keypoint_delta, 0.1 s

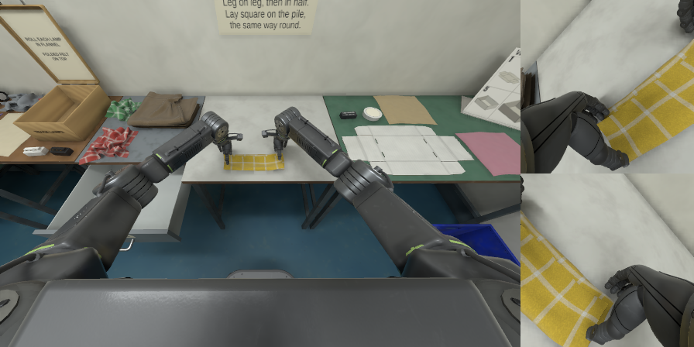R 77 574 490, 3 94 -34, -7 34 94, 62, tips 12 2 104, 18 76 105, 4 77 106, -11 77 102, -23 78 91. L -135 575 467, 2 94 -34, 4 -34 -94, 62, tips 13 -2 105, 17 -77 105, 3 -76 105, -10 -77 102, -23 -78 90. Base. Head 0 56. Camera 1388, 0 83 56, 100 0 0

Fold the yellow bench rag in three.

R500499502500498496499501505t500499500i499500500m500500499r500500500l500500500 L502499503500500500499499501t500500500i500500500m500500500r500500501l500500500 B500500500 E499500
